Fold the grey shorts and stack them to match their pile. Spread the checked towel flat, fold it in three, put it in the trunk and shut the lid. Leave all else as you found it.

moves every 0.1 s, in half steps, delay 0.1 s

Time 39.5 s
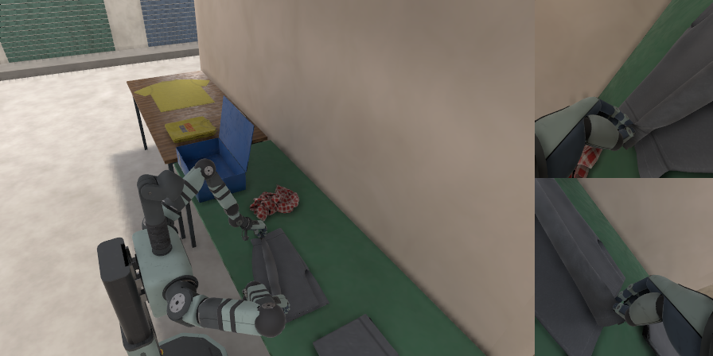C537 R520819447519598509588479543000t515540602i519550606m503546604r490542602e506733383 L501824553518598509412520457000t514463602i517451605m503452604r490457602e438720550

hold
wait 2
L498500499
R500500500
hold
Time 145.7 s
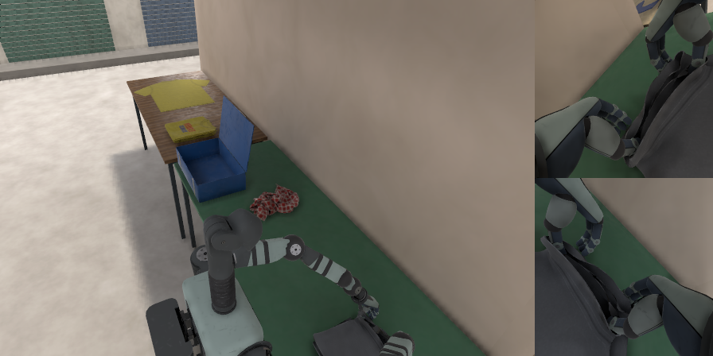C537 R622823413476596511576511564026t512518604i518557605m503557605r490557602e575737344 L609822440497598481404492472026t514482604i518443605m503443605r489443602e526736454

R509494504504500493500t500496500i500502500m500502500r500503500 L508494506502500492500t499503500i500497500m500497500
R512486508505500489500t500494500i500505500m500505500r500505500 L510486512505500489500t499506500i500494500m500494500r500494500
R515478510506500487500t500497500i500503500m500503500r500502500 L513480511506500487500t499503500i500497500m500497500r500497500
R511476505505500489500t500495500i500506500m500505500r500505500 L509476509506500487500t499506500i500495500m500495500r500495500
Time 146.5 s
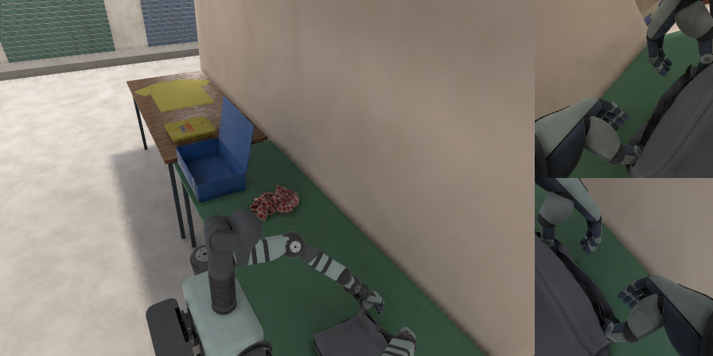C537 R627816414489598518577497564045t513509604i518567606m503567606r490567602e575735340 L613816443510599487404506472047t512493604i518433605m503433605r489433603e525731456

R496474498503500495500i500502500 L492474507503500495500i500498500m500498500r500498500
R496472496503500495500e500494487 L489472508501500494500t500499500
R496472496503500495500m500501500r500501500e499494484 L487472507501500494500
R495472497503500495500e499492488 L489472508503500495500t500498501e492484516
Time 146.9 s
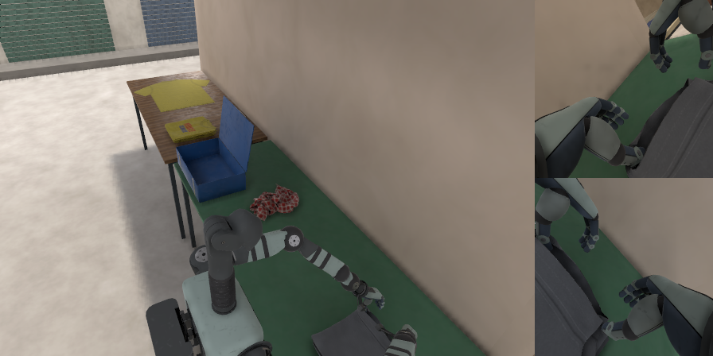C537 R627811413492598520576493564047t513510605i518569606m503569605r490569602e575732336 L612811445514598488404510472050t512494604i518431605m503431605r489431603e524726459

R493474496e499488493 L489474508502500496500t500497501
R493480496500500496500e499492493 L487480507502500496500
R495484497 L490484506
R496490498 L494490504
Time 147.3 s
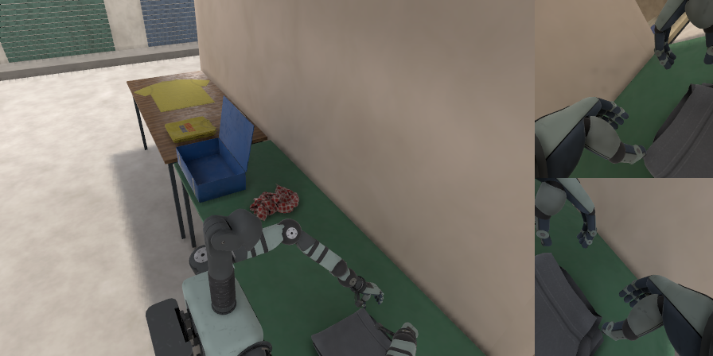C537 R627807413495598521576490564047t513510605i518569606m503569605r490570602e575730334 L611807446517598490405513472048t512491605i518431605m503431605r489431603e522723461

hold
hold
hold
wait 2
R495496502
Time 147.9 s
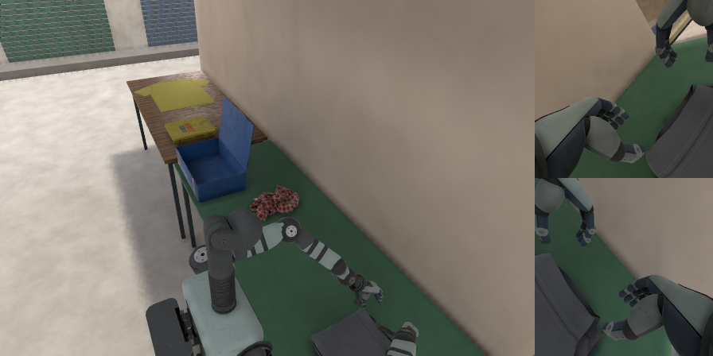C537 R627806412496598521576490564047t513510605i518569606m503569605r490570602e575729333 L610806446517598490405514473047t512491605i518431605m503431605r489431603e522721462

R496496504 L496498498
R496496503
hold
hold
R490488493498502499500t500499500i500501500 L482490509502498501500i500499500r500499500
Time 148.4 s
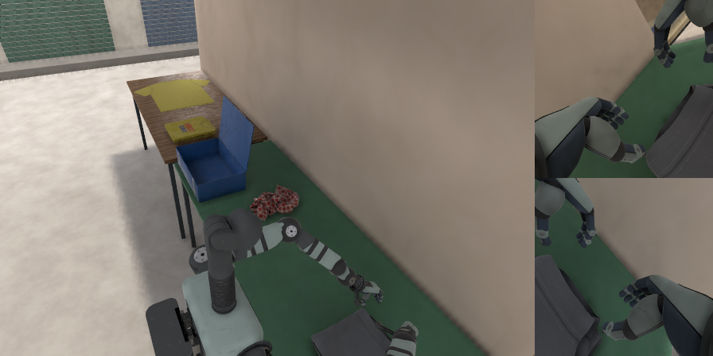C537 R627805413496598521576490564047t513510605i518569606m503569605r490570602e575729334 L610806446517598490405514473047t512491605i518431605m503431605r489431603e522721462

R483478485496504496500m500501500r500501500 L462478519504496502500t500501500m500499500
R471464472490506493500 L437464527506494505500
R461456461488508492500 L418456531508492506500
R457456452487510491500 L409456531510492507500
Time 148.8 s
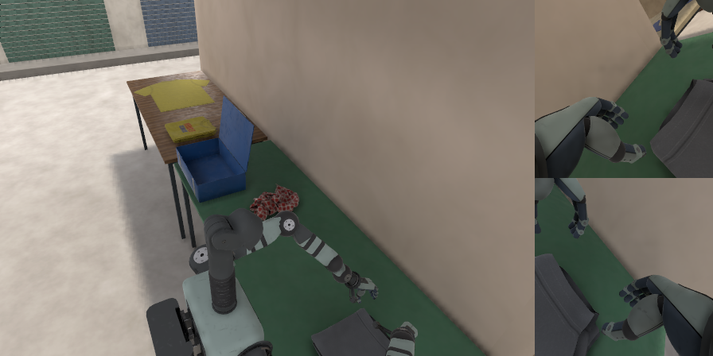C537 R624802410499598517578490562048t513509605i518570606m503570605r489570602e574725330 L603802449515599493405513471048t512491605i518430605m503430605r489430602e519715465

R455462446487510491500i500501500r500501500 L409462526509492509500i500499500r500499500
R454470444486510493500 L411472523509492509500
R452478440487508494500e482484455 L411478518507490508500
R448482434493502496500 L409484513504490504500
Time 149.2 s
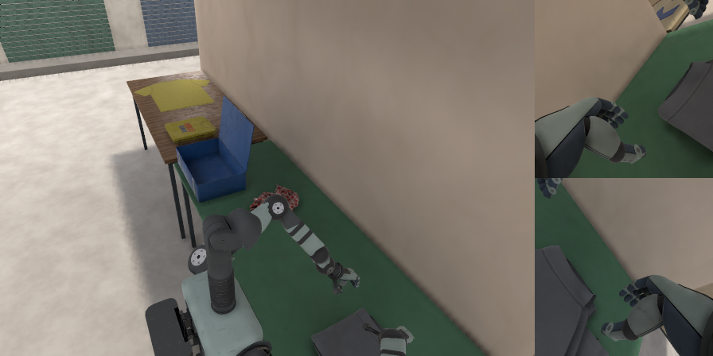C537 R614793397506600507582491557049t513509605i518570606m503570605r489571602e570717318 L582794456510600502407510465049t512491605i518429605m503430605r489429602e508699471

R445484426 L407486507502492501500
R442488420500496500500 L406488500500492500500e469474518
R440490419 L409490495499490502500e475478510
R451494433499498502500 L426494492
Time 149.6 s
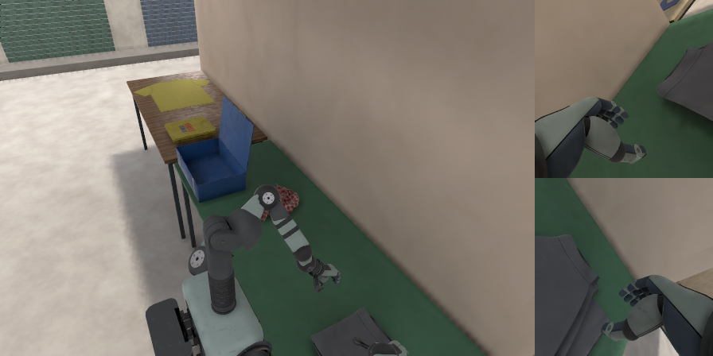C537 R602791381508600505581491558049t513509605i518571606m503570605r489571602e561719299 L563791457509600503409509459049t512491605i518429605m503430605r489429602e501693474

R466498452499498502500 L449498495500496500500
R483500476 L473500500
R494500495 L490500502
hold
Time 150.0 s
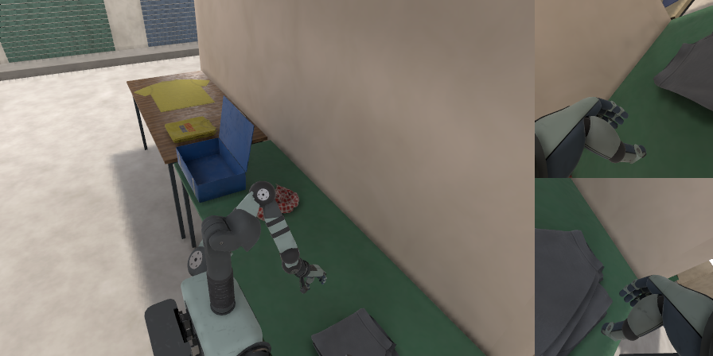C537 R596790372507600505581491559049t513509605i518571606m503570605r489571602e556722292 L554790456509600504410509457049t512491605i518429605m503430605r489429602e500691473

hold
hold
B500504500
B500511500
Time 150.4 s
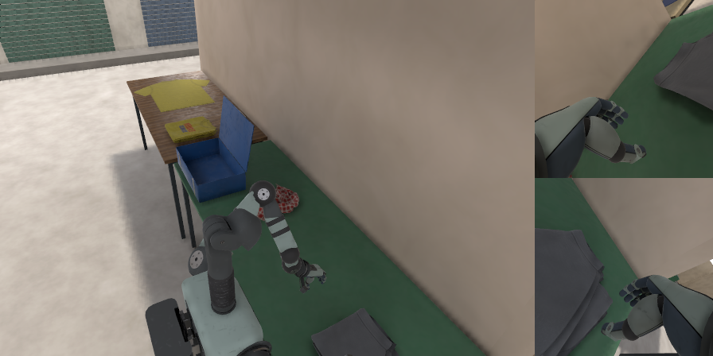C537 R597790372507600505581491559049t513509605i518571606m503570605r489571602e555722292 L554791456508600503410509457049t512491605i518429605m503430605r489429602e499691474

B500519500
B499527500
B499534500
L494500504500500500500 B499541500
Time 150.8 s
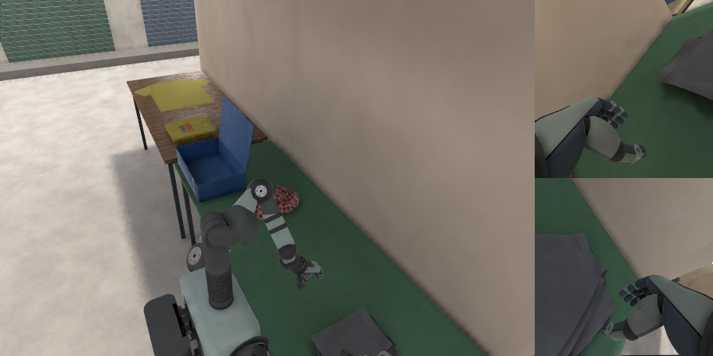C537 R593791380507600505581491559049t513509605i518571606m503570605r489571602e551721302 L550791464508600503410509457049t512491605i518429605m503430605r489429602e494691484

B499547500
R498498499 B499553500
B499558500
B499563500
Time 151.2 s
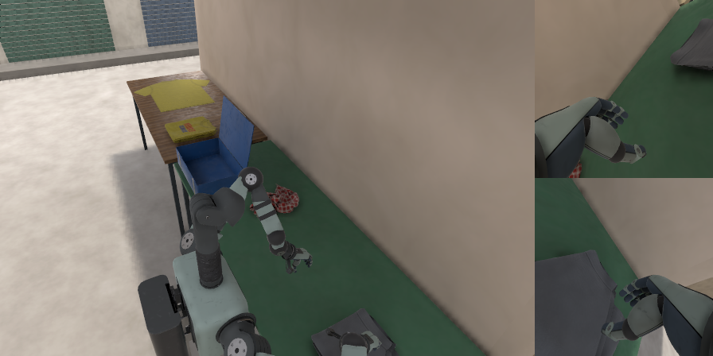C537 R583790398507600505581491559049t513509605i518571606m503570605r489571602e541721321 L540791482508600504410509457049t512491605i518429605m503430605r489429602e484691503

B499567500
B499569500
B498571500
L498498499 B498573500
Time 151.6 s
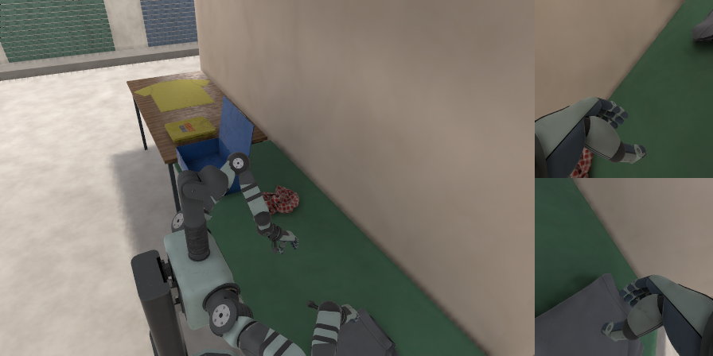C537 R570790424507600505581491559049t513509605i518571606m503570605r489571602e527721347 L527791508508600504410509457049t512491605i518429605m503430605r489429602e471691528

L498498499 B499573500
B499573500
B499571500
B498569500
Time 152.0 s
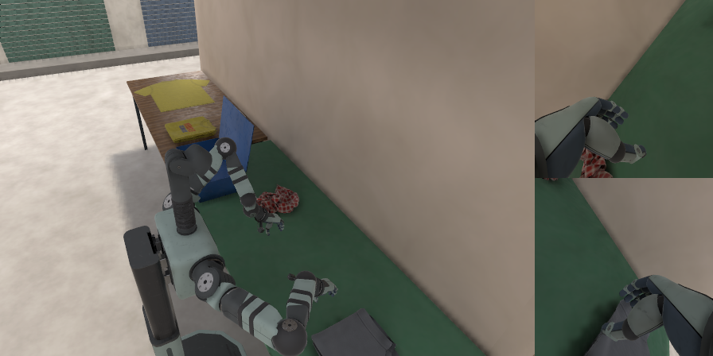C537 R555790451507600505581491559049t513509605i518571606m503570605r489571602e513722374 L513791536508600504410509457049t512491605i518429605m503430605r489429602e457691556

B499567500
B499563500
B499558500
B499552500
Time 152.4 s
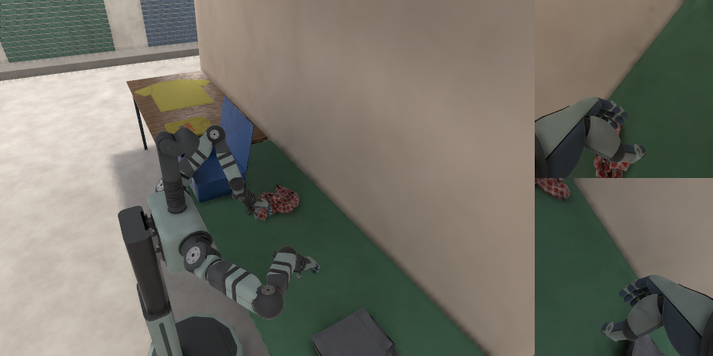C537 R542790476507600505581491559049t513509605i518571606m503570605r489571602e500722398 L500791561508600503410509457049t512491605i518429605m503430605r489429602e444691580

B499546500
B499540500
B499534500
B499526500
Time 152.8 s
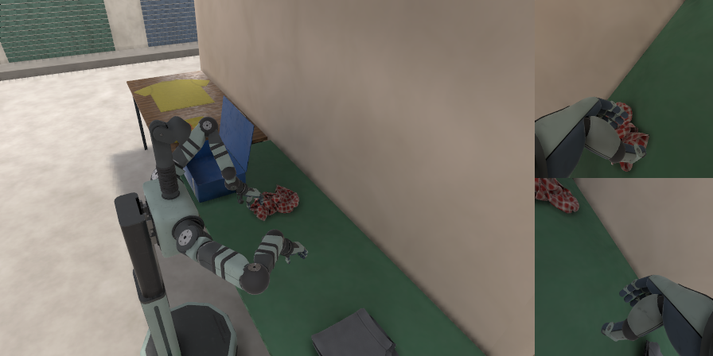C537 R533790493507600505581491559049t513509605i518571606m503570605r489571602e492722414 L491791578508600503410509457049t512491605i518429605m503430605r489429602e436691595

B500519500
B500510500
hold
hold
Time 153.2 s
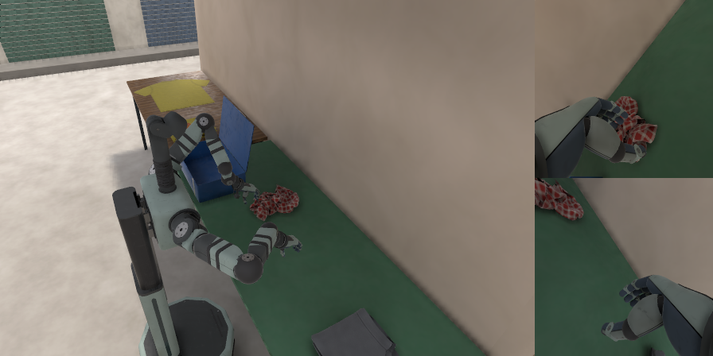C537 R530790500507600505581491559049t513509605i518571606m503570605r489571602e490722419 L487791584508600503410509457049t512491605i518429605m503430605r489429602e434691600

hold
hold
hold
hold
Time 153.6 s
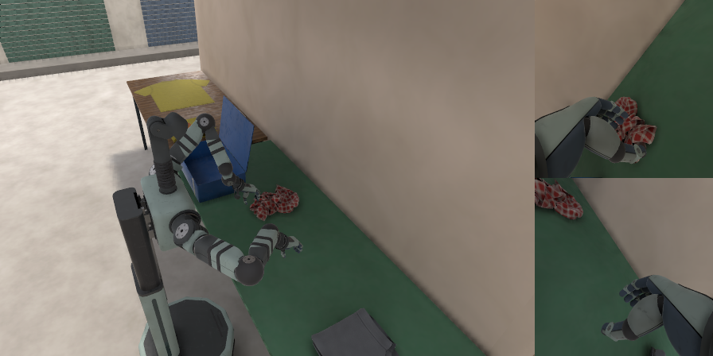C537 R531790498507600505581491559049t513509605i518571606m503570605r489571602e490722419 L488791583508600504410509457049t512491605i518429605m503430605r489429602e434691600

hold
hold
hold
L505508507499506502500
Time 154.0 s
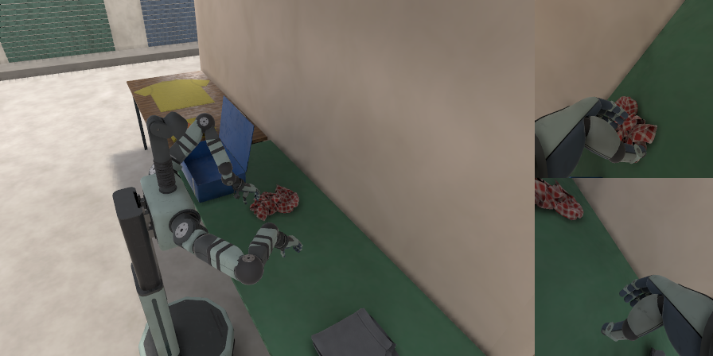C537 R531790499507600505581491559049t513509605i518571606m503570605r489571602e490722419 L488791583508600504410509457049t512491605i518429605m503430605r489429602e434691600

L514520516496512503500t500499500i500501500m500501500r500501500
L522536527494518504500t501497500i500502500
L529546532494524504500t501500500i500501500
L531552533494528504500t500498500i500501500m500501500r500502500
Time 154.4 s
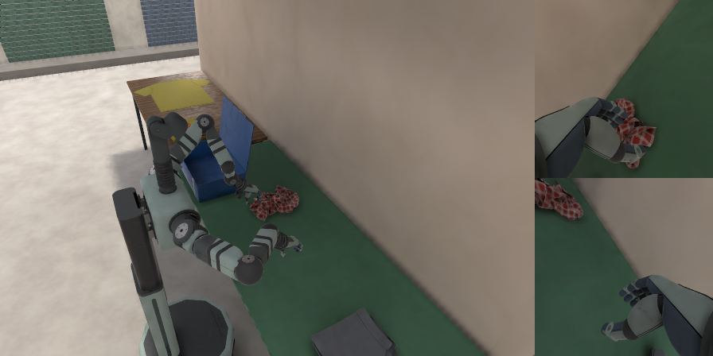C537 R530790499507600505581491559049t513509605i518571606m503570605r489571602e490722419 L492796586506600500406505466047t513490605i518431605m503431605r489430602e432698610

L527554531492528503500t500493499i500504500m500503500
L522556527492528503500t500501500i500501500m501500500
L520558523494524504500t500495500i500504500m500503500r500502500
L517562520496516503500t500502500i500501500m500501500
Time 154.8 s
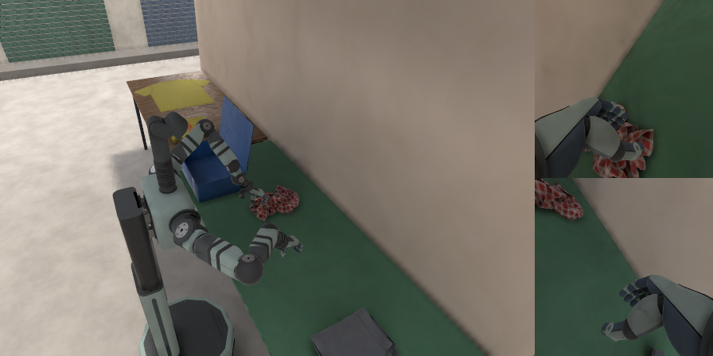C537 R530790499507600505581491559049t513509605i518571606m503570605r489571602e490722419 L498808593502600494401501485043t513488605i518433605m504432605r489431603e431710617

L512562517
L507550513t500502500
L503534508
L501516503
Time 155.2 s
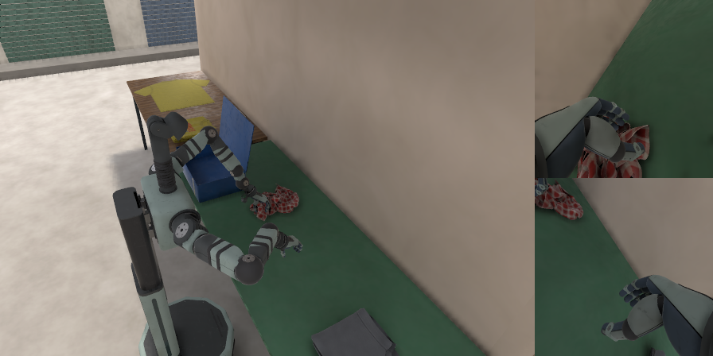C537 R531790499507600505581491559049t513509605i518571606m503570605r489571602e490722419 L501819596500600493401500490042t513488605i518434605m503433605r489433603e434717618

hold
hold
hold
hold
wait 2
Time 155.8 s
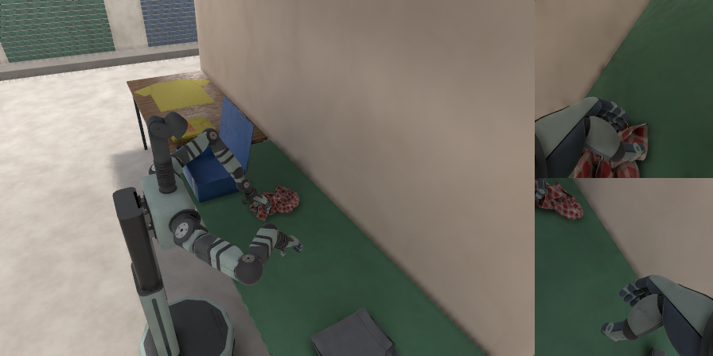C537 R531790499507600505581491559049t513509605i518571606m503570605r489571602e490722419 L501821596501600493401500489042t513488605i518434605m503433605r489433603e435719618

hold
L500506500
L503514499
L503526499
L501532498
L500536500
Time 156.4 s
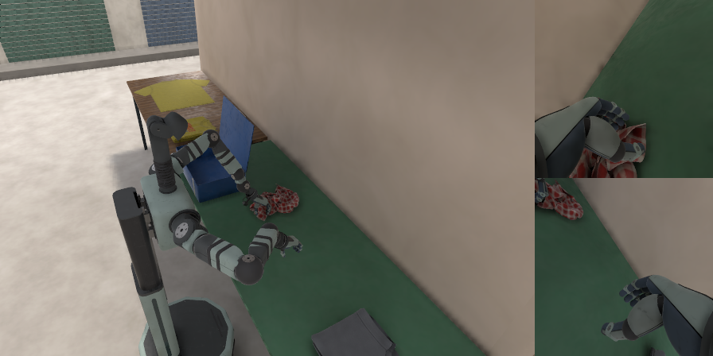C537 R530790499507600505581491559049t513509605i518571606m503570605r489571602e490722419 L502824596501600493401500489042t513488605i518434605m503433605r489433603e436721617

L498534499
L498528499
L497518501
L497508501
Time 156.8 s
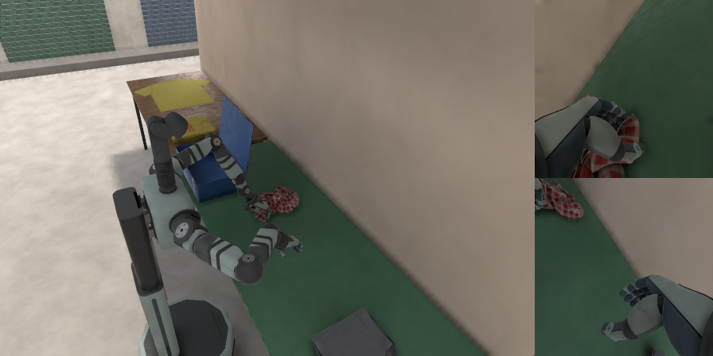C537 R530790499507600505581491559049t513509605i518571606m503570605r489571602e490722419 L502832596501600493401500489042t513488605i518434605m503433605r489433603e439728616

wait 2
L497500501t500498500i500502500m500502500r500502500
Lt500496500m500501500r500505500
Lt501490498i500505499m500503499r500507500
Lt500499500i500501500m500501500r500501500
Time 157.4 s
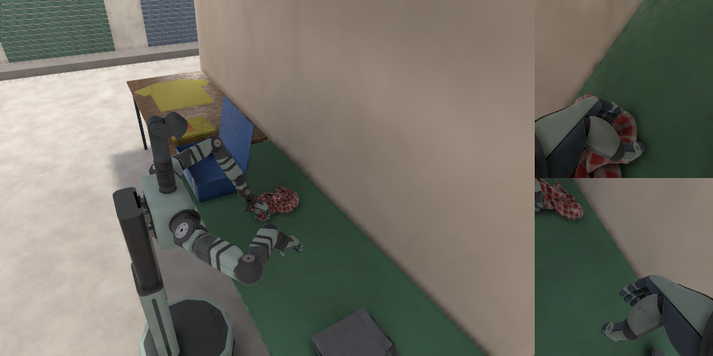C537 R531790499507600505581491559049t513509605i518571606m503570605r489571602e490722418 L502833596501600493401500489038t513486605i518436605m503434605r489436603e439728616

Lt499500500i500501500m500502500r500501500
Lt500499500i500501500m500500501r500501500
Lt501489498i500506499m500503499r500504500
Lt501481496i500510498m500505499r500504500
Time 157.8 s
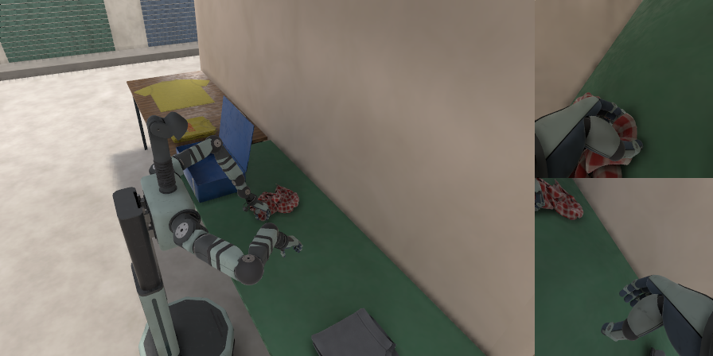C537 R530790499507600505581491559049t513509605i518571606m503570605r489571602e490722418 L502833596501600493401500489030t513481604i518439605m503436605r489439603e439728616

Lt500501501i500500501m500501500r500501500
Lt499505502i500497501r500500499
Lt499507502i500498501m500500501r500501500
Lm500502500r500502500
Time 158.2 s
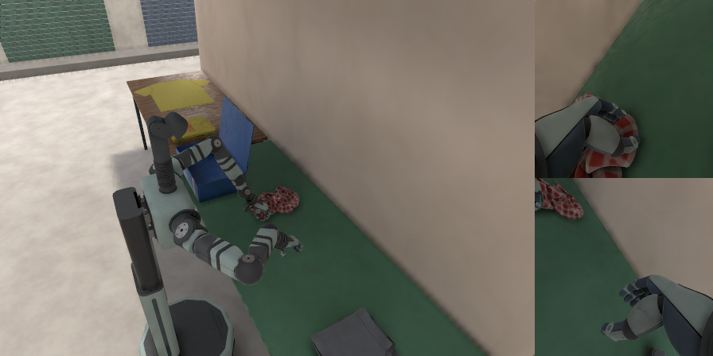C537 R530790499507600505581491559049t513509605i518571606m503570605r489571602e490722418 L502833596501600493401500489026t513479605i518441605m503438605r489441602e439728616

Lt500495499i500504500r500504500
Lt500499500i500501500r500502500
Lt500499500i500503500m500504500r500502500
Lm500505500
Lt500496499i500503499m500501500r500503500
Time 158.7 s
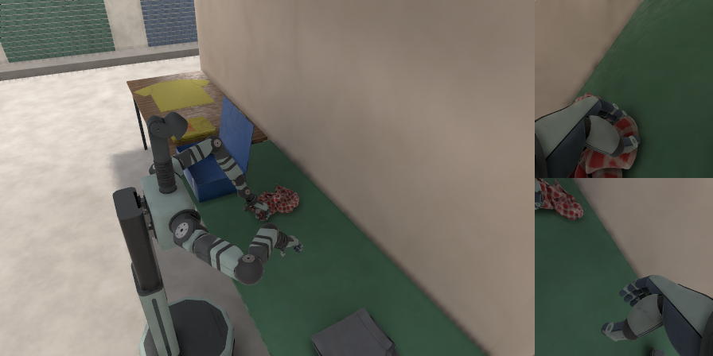C537 R530790499507600505581491559049t513509605i518571606m503570605r489571602e490722419 L502833596501600493401500489021t513477604i518444605m503442605r489444602e439728616

Lt501485496i500509498m500503499r500504500
Lt502476492i499513496m500505498r500504500
Lt503476489i499514495m500507497
Lt499510503i500495502m500501501r500499500
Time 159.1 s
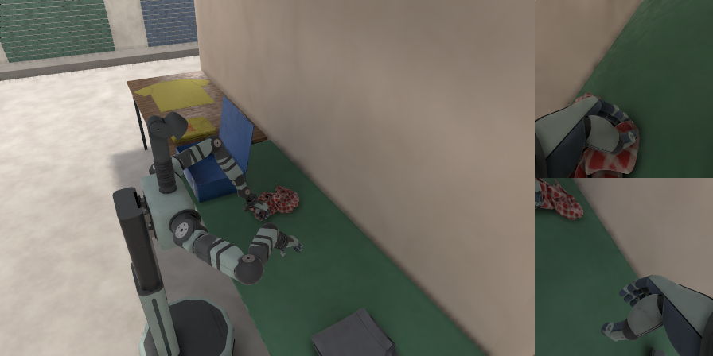C537 R530790499507600505581491559049t513509605i518571606m503570605r489571602e490722418 L502833596501600493401500489001t513463601i517452603m503447604r489448602e439728616

Lt500507503i500498501m500498501r500501500
Lt501499500i500503499m500500501r500503500
Lt502483493i500511496m500505498r500504500
Lt502482492i500511496
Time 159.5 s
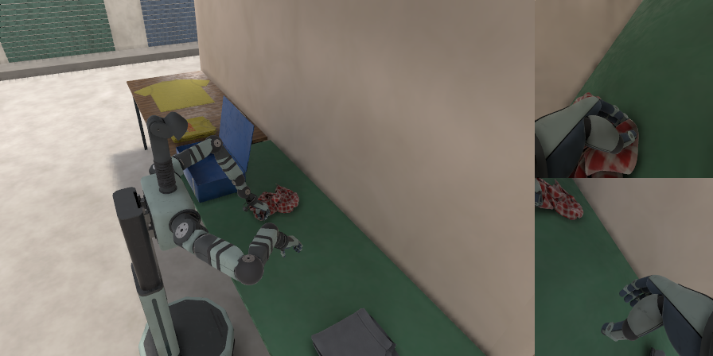C537 R530790499507600505581491559049t513509605i518571606m503570605r489571602e490722418 L502833596501600493401500489006t513467603i517450604m503447604r489449602e439728616

Lt499509503i500495502m500500501r500499500
Lt500505503i500498501m500497502r500501500
Lt501497500i500504499m500500501r500502500
Lt502485494i500510497m500504499r500503500
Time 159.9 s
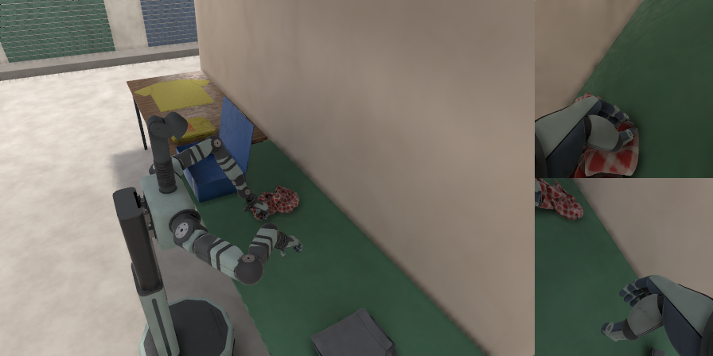C537 R530790499507600505581491559049t513509605i518571606m503570605r489571602e490722418 L502833596501600493401500489005t512467603i518450605m503449605r489451602e439728616

Lt502483492i499511496m500506498r500503500
Lt503483491i499511496m500506498
Lt504481490i499513494m500505498r500502500
Lt504481490i499514494
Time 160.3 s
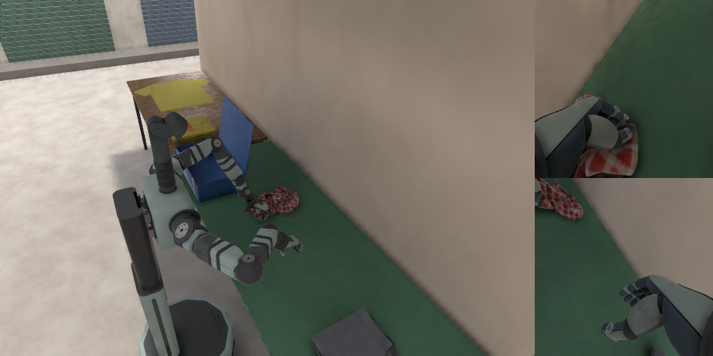C537 R530790499507600505581491559049t513509605i518571606m503570605r489571602e490722419 L502833596501600493401500489000t512460601i518452605m503453604r489455602e439728616

Lt504481490m501505498
Lt504481489i499515494r500501500
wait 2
Lt504482490r500501500
Lm500506498
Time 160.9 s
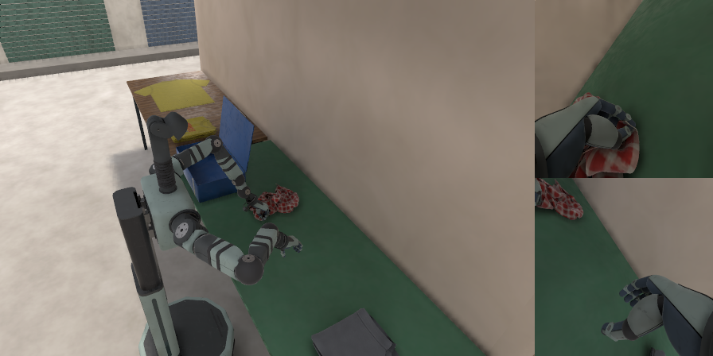C537 R530790499507600505581491559049t513509605i518571606m503570605r489571602e490722419 L502833596501600493401500489000t512458601i521456604m504453604r489456602e439728616

Lt504482490
hold
Lt504482490r500501500
L498498499
L498488499
L500474500t504482490e494486504
L500458500e488472505
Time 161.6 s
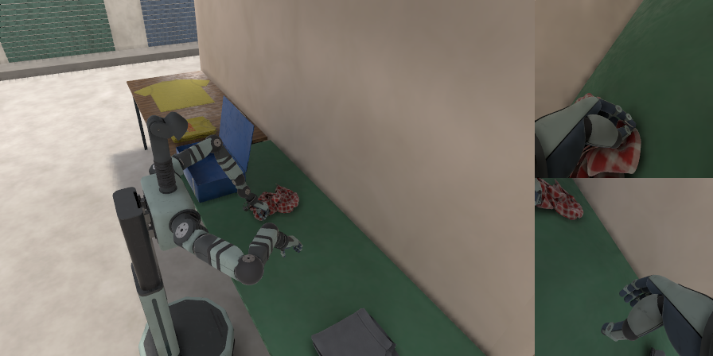C537 R531790499507600505581491559049t513509605i518571606m503570605r489571602e490722419 L502831596501600493401500489000t512458601i521456604m503453604r489457602e438726616

L503446499e490464502
L504434497e489456499
L504428497e485450499
L504424497501500498500m501507497e483450498
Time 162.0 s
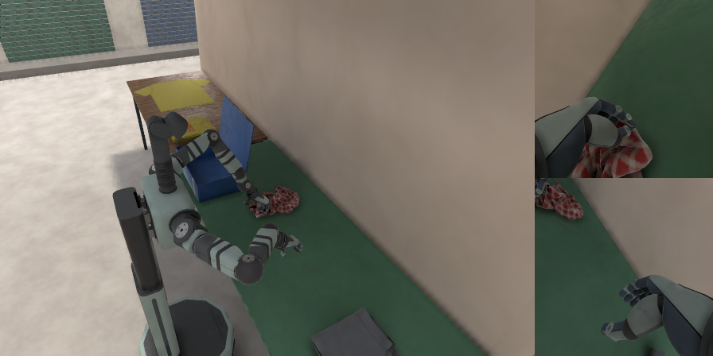C537 R530790499507600505581491559049t513509605i518571606m503570605r489571602e490722418 L503820595501600493401500489000t512458601i521456604m503453604r489457602e436720617

L504424496503498495500t504482489i495512495e481452497
L504424496504496491500
L506424496504496488500m500507497
L506422496504496487500i500513494
